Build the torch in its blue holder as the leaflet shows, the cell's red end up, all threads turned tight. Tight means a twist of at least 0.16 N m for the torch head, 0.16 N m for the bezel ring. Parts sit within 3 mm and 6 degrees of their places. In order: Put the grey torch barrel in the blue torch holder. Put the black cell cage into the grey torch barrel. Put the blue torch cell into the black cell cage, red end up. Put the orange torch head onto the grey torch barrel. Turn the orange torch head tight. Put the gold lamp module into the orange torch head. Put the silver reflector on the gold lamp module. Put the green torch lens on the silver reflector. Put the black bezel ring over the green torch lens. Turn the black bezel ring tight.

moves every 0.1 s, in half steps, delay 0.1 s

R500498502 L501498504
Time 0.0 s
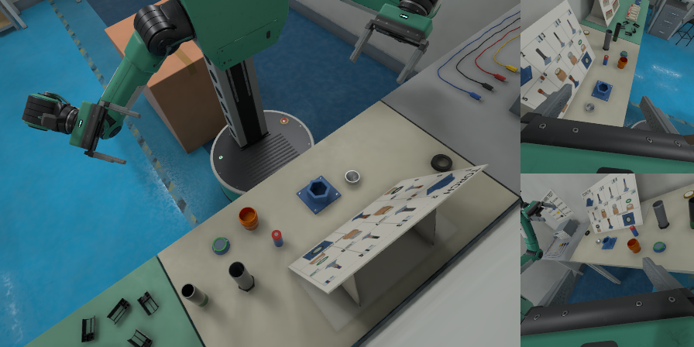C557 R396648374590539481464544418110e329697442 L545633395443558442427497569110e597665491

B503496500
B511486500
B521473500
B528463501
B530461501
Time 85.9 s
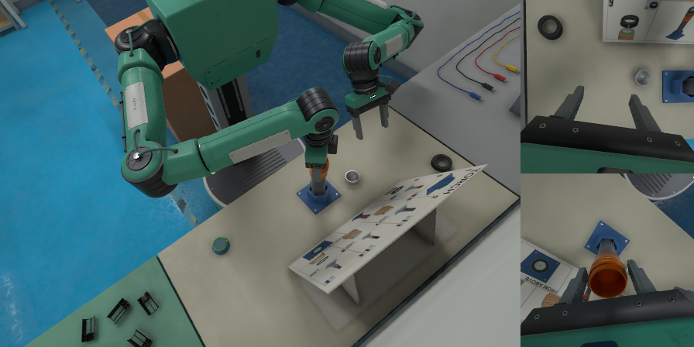C557 R509683364500600500513500599064e419636344 L552691397518591462409500458073e589677489

R498498502
hold
R496500503500500500480
hold
R498498500
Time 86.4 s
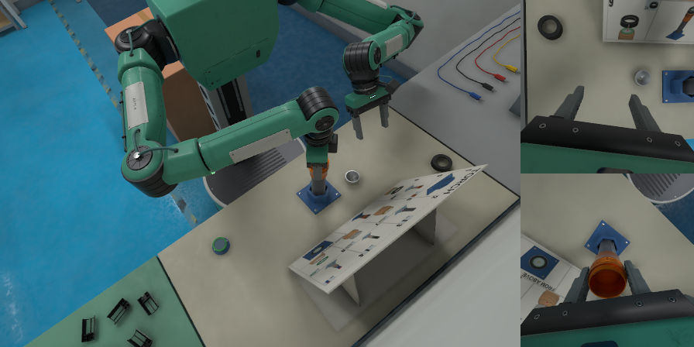C557 R510683365500600500513500599053e419636344 L552691397518591462409500458073e589677489

hold
R498498500500524500500
R498498500500564500500
R498498500500596500500
R498498500502606500500
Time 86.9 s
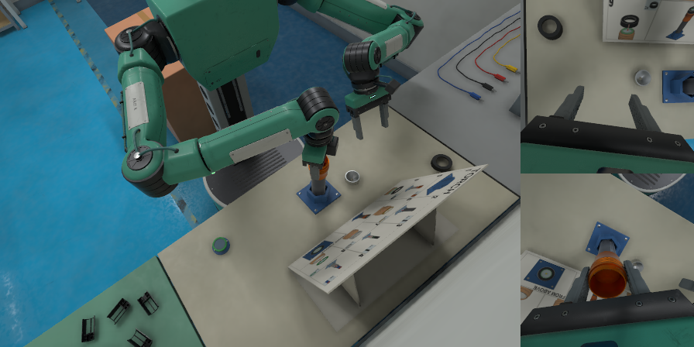C557 R510683365500600500550500587053e419637344 L552691397518591462409500458073e589677489

R498498500502608500500
R496498501500608500500
R496500501500608500500
R496500501500608500500
R498500500502608500500
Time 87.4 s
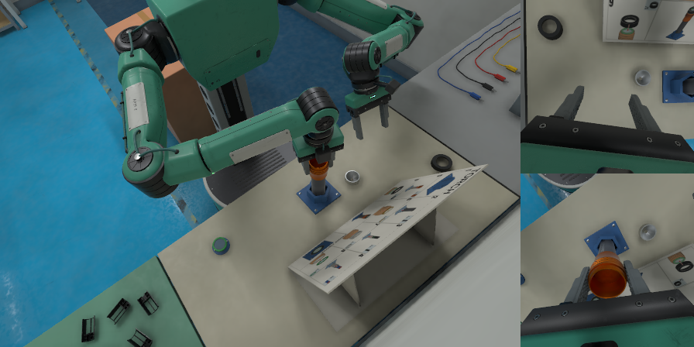C557 R510683365500600500600500508053e419637344 L552691397518591462409500458073e589677489

R498500500502608500500
R498500500502608500500
R498500502500606500500
R496500503500608500500e500500500
R496500501502608500500
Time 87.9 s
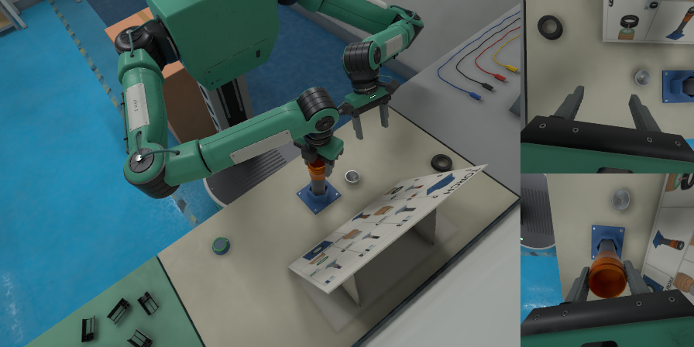C557 R510683365500600499563499422053e419638344 L552691397518591462409500458073e589677489

R496500501502608500500
R498500500502608500500
R498500502502608500500
R498500502502608500500
R498500502502606500500
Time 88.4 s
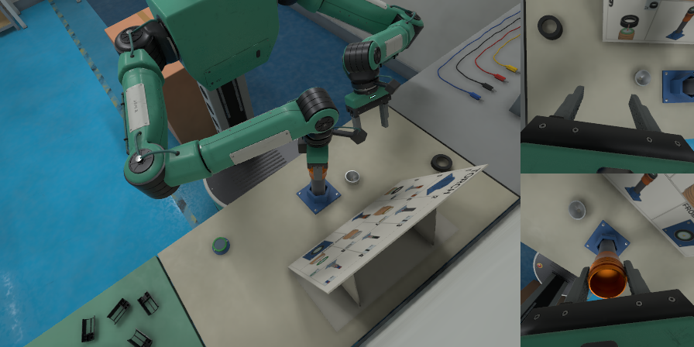C557 R510683364500600500471500404053e419639344 L552691397518591462409500458073e589677489

R498500502502606500500
R498500502502608500500
R498500502502608500500
R498500500502608500500
R498500500502608500500
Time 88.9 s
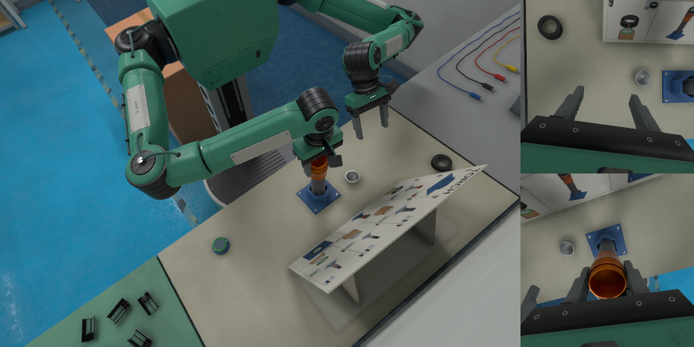C557 R510683364500600500408500461053e419640345 L552691397518591462409500458073e589677489

R498500502502600500500
R498498502500588500500
R498498502500574500500
R498498500500558500500
R498498500500538500490
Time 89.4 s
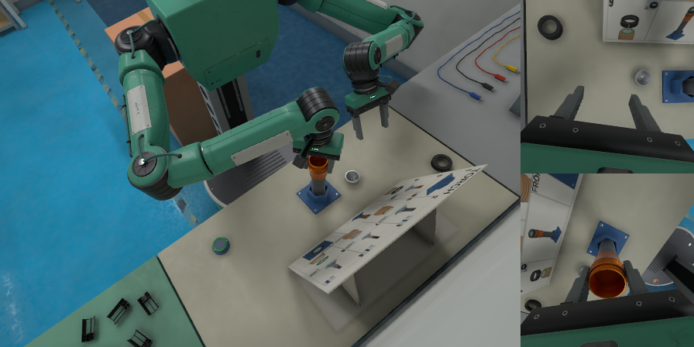C557 R510683365500600500407500536052e419641345 L552691397518591462409500458073e589677489

hold
hold
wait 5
R498498498
R498498498500504498500
hold
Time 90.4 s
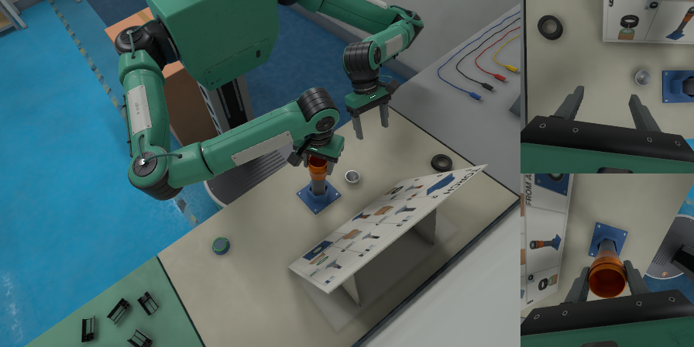C557 R510683364500600500411500546053e419642345 L552691397518591462409500458073e589677489

hold
R498498500500504500520
hold
hold
hold
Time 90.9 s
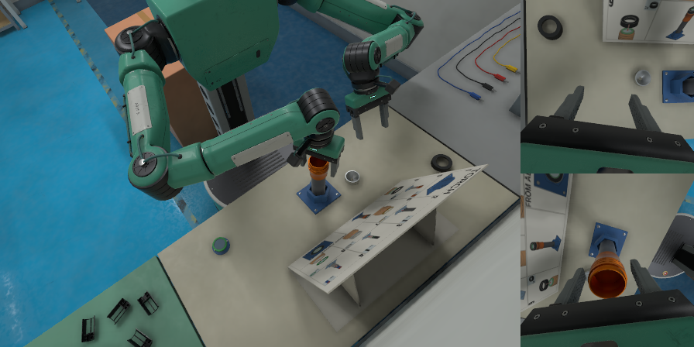C557 R510683364500600500412499548073e419642345 L552691397518591462409500458073e589677489

hold
hold
R496486501
R496470501498498500500
R496446499e502458498
R491432498498496500500e497436496 Le499506496
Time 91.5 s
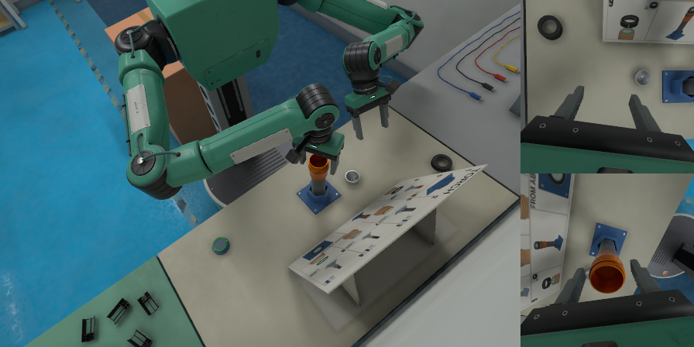C557 R509677364499600499412500547073e420638345 L552691397518591462409500458073e589677489

R476442482496492501500e483446495
R458464466495488503500e466468493
R437488443495484503500e443486489
R426500425493482504500e426496488
R426514415491478504500
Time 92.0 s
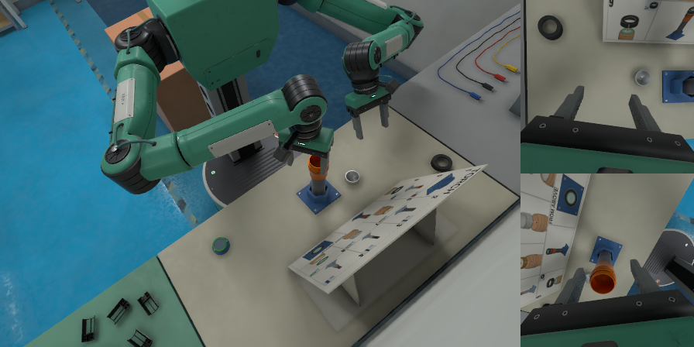C557 R500669355498600495408500538073e412629343 L552691397518591462409500458073e589677489

R433520410489478504500
R440526406488478502500
R444530403488478502500
R447532403488478502500
R451534402488480502500
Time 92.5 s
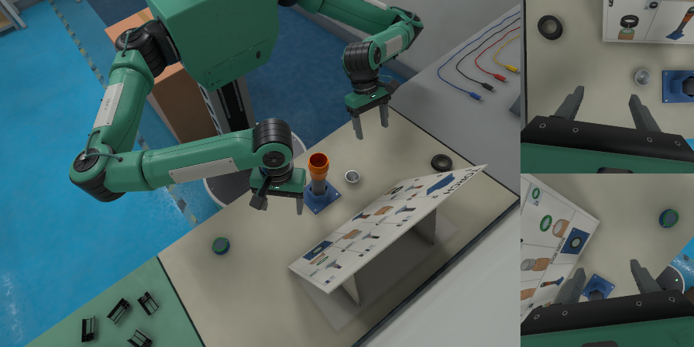C557 R483677328497599485401500517073e392632341 L552691397518591462409500458073e589678489

R455534401488480500500
R458536402488480500500
R458538402486478501500
R461538400486478501500
R465540399487478498500
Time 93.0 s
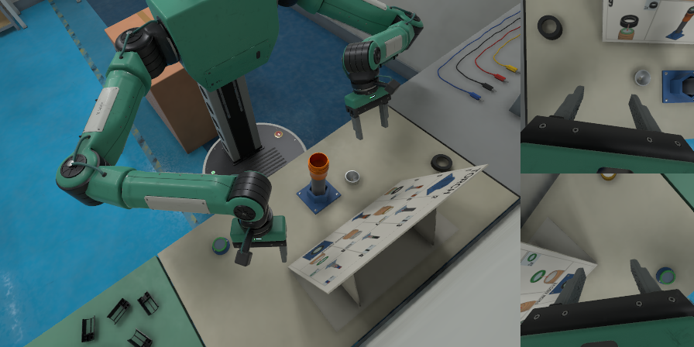C557 R473687301500597474400499498073e382636342 L552691397518591462409500458073e589678489

R467542400487480498500
R472544402487480498500
R478546400487478497500
R482548400487478497500
R484548403487480497500
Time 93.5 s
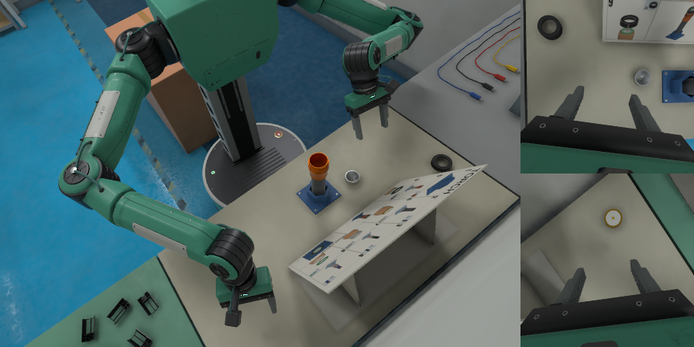C557 R466699274507594466402500478073e382642342 L552691397518591462409500458073e589678489

R489546408487480497500
R493542418489482496500
R499530443491488498500
R500516469495494497500
R503504487495496497500
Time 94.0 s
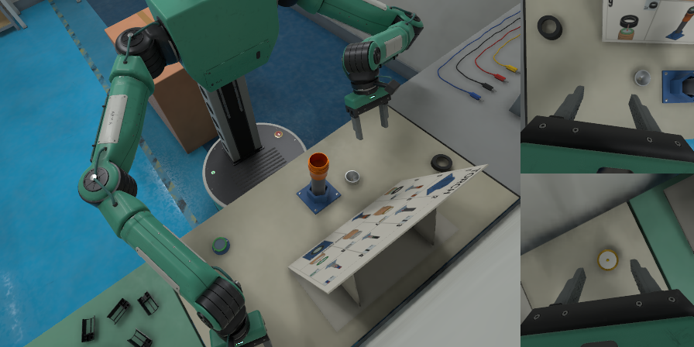C557 R464709256514591461406500465073e389648342 L552691397518591462409500458073e589678489

R501500494498498498500
R502500498
hold
hold
hold
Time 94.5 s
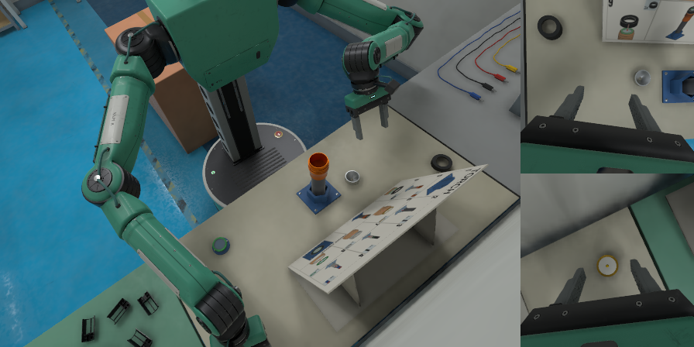C557 R464710255515591461407500464073e389648342 L552691397518591462409500458073e589678489

hold
hold
R501496504
hold
R501496504
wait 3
R500504502500500500497
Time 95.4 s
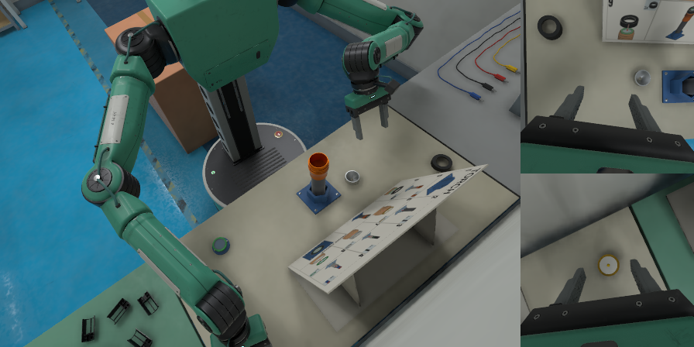C557 R465710255515591461406500465073e389648342 L552691397518591462409500458073e589678489

R500514500
R501526496500500500493
R501532494500500500493
R501528494
R501518496
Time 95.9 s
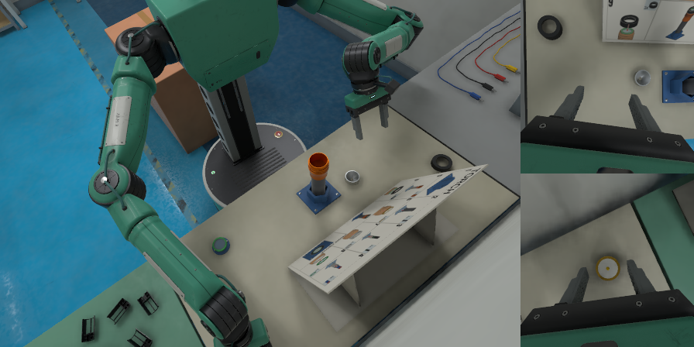C557 R465716254515591461407500464063e393651343 L552691397518591462409500458073e589678489

R502508498
R500504500
R498502500
R498500502
hold
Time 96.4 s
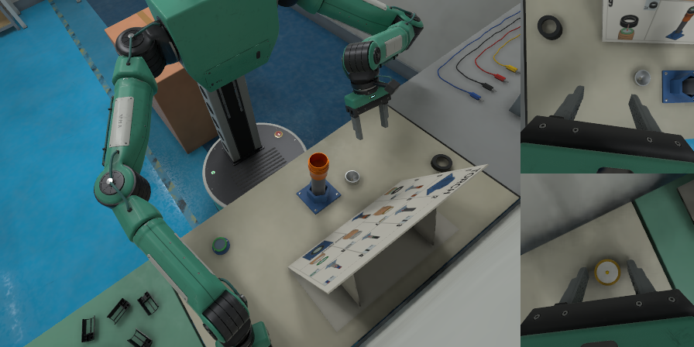C557 R465718253515591461407500464063e394652343 L552691397518591462409500458073e589678489

hold
R498498502500500500471
hold
hold
hold
hold
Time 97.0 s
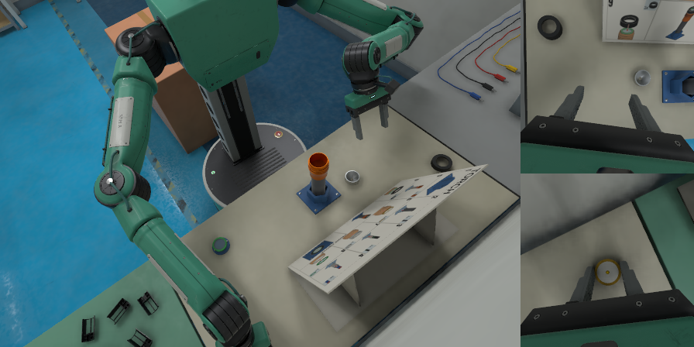C557 R465718253515591461407500464041e394652343 L552691397518591462409500458073e589678489

hold
R500484502498500500490
R499470506
R498456521500496500500
R496450540500492500500
R495442564500490498500
R493442585502488500500
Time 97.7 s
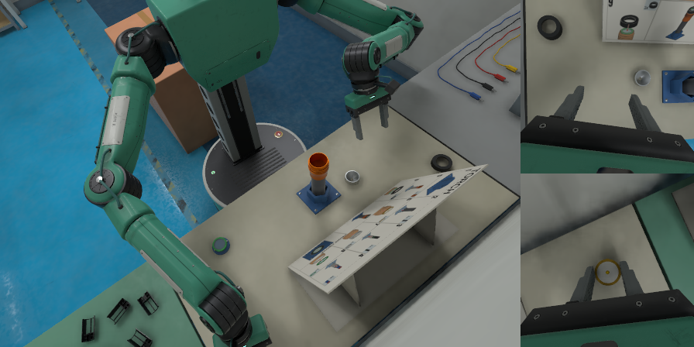C557 R465711257516590460408499462041e388649342 L552691397518591462409500458073e589678489

R497440596502486500500
R504440601502484500500
R513444602502484500500
R518446600502484500500
R523446602500486502500
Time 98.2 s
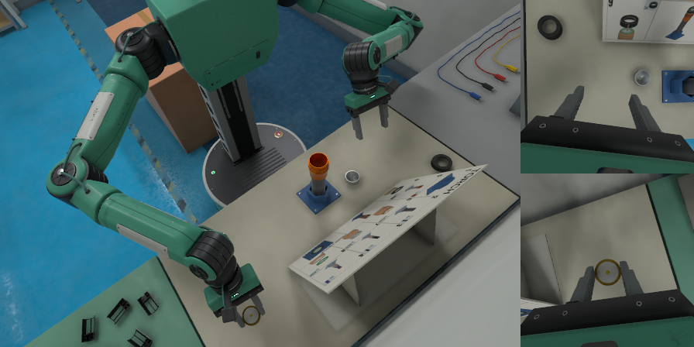C557 R465695283522590463414500450041e368642345 L552691397518591462409500458073e589678489

R523446602500486502500e484476503
R527446601500484500500e490476502
R529448600502484500500e496480501
R531450600502486500500e507482496 Le500500498
R533452600502486500500e517484494
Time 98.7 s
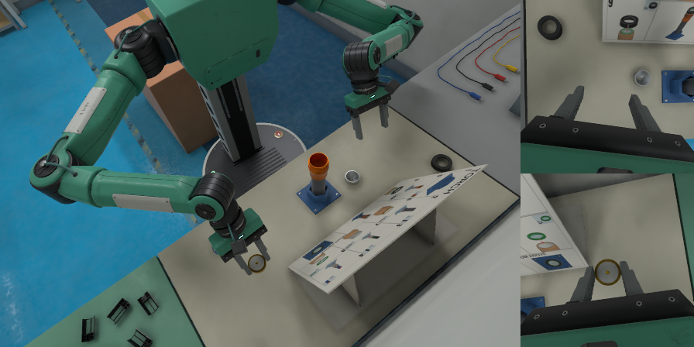C557 R471681308526590466421500439041e365636345 L552691397518591462409500458073e589676490

R535456601500484502500e521482492
R537454603500484500500
R539460602502484500500
R541464602502484500500
R545472603500484502500
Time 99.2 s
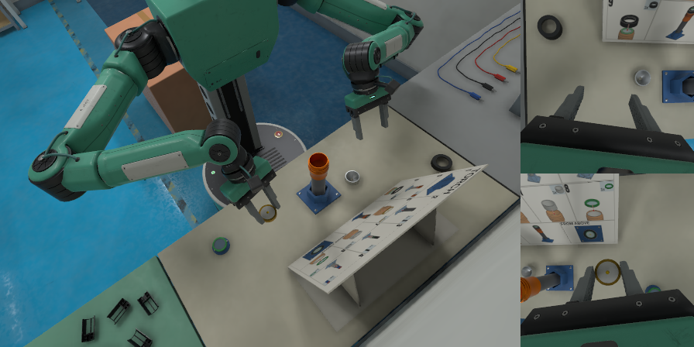C557 R479671331530590470429500430041e370632344 L552691397518591462409500458073e589677489

R549478602500484500500
R553484601500484500500
R555492599502486500500e574488491
R553500591500486500500
R549504580500488500500
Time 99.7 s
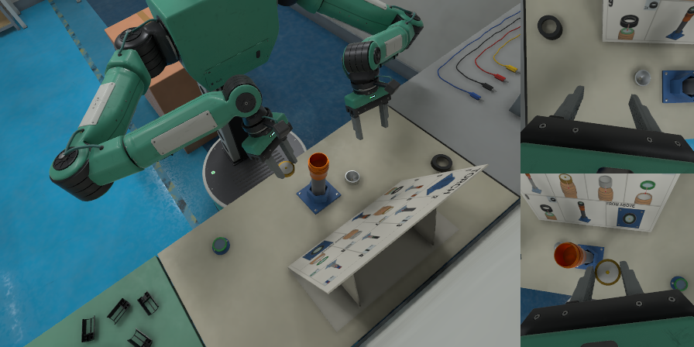C557 R493667360534591475440500420041e390628341 L552691397518591462409500458073e589677489

R536504556500490500500
R521502532
R509500514
R504498507
R501498504
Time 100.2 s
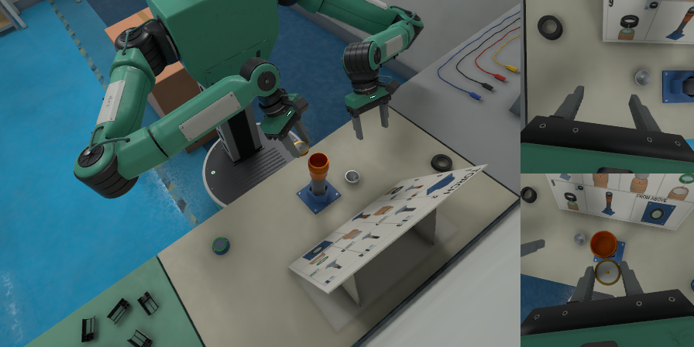C557 R500668370535591476445500417041e399628341 L552691397518591462409500458073e589677489

R499498504500498500500
hold
hold
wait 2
R498498500
R496500499
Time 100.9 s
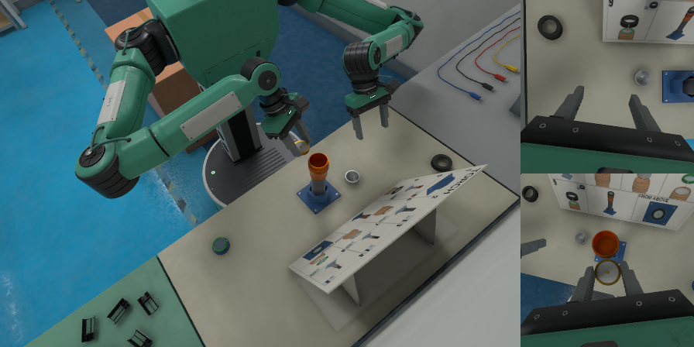C557 R501668371535591477445500416041e399628341 L552691397518591462409500458073e589677489

hold
hold
hold
R509498496
R520500488
R534504477
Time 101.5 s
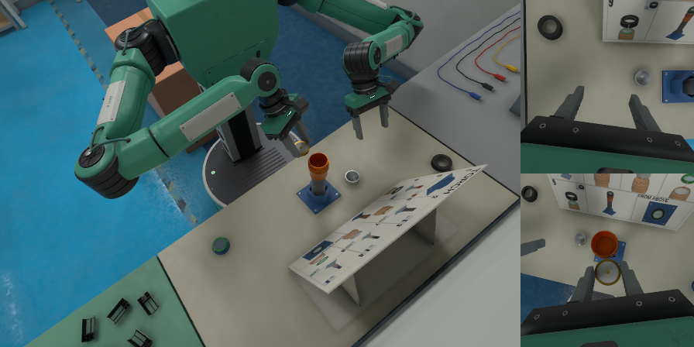C557 R501668370535591477445500416041e399629341 L552691397518591462409500458073e589677489

R541506471
R538506474
R527504482
R513502491
R502504500
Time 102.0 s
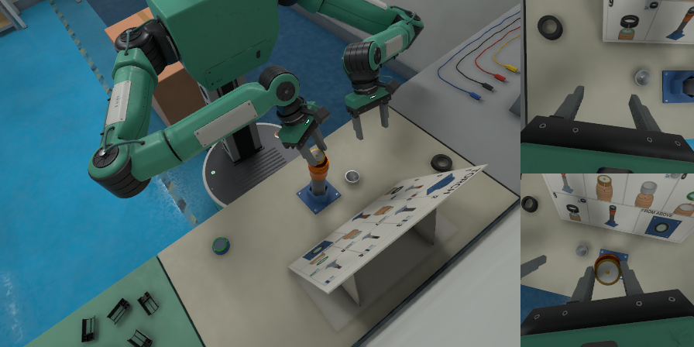C557 R511670364535591477445500416041e406630342 L552691397518591462409500458073e589677489

R498506502
R496506501
R498506500
R498506502
R498502502
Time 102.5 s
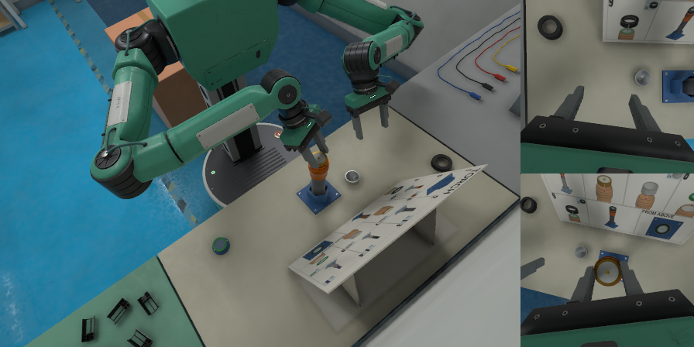C557 R511672364535591477445500416041e406631342 L552691397518591462409500458073e589677489

hold
hold
R498498500500500500520
hold
hold
hold
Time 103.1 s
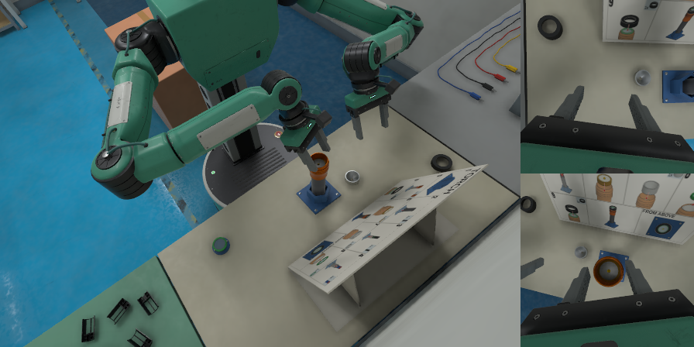C557 R511672364535591477445500416061e406631342 L552691397518591462409500458073e589677489

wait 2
R496488503 L493498493500502500500
R494476501500502500500 L482502483500504500500
R482466493500506500500e485476499 L469512470502508500500
R464468485502508500503 L459522457502510500500
R438474476502512500500 L450536447502514502500
